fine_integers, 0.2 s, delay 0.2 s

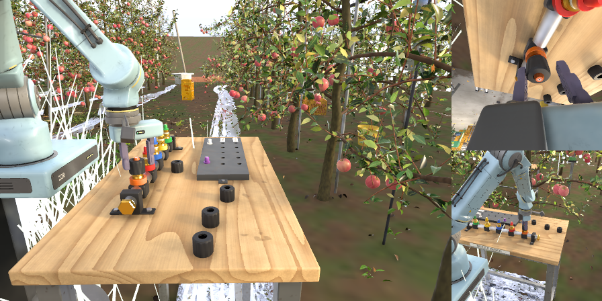R 436 -217 944, 0 0 -100, 82 57 0, 44. Camera 638 -800 1155, 1 95 -30, 100 -1 0
43586,-21712,94383,14630,27797,76,4385

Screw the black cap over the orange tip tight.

43634,-21741,94377,13971,28136,30,4384
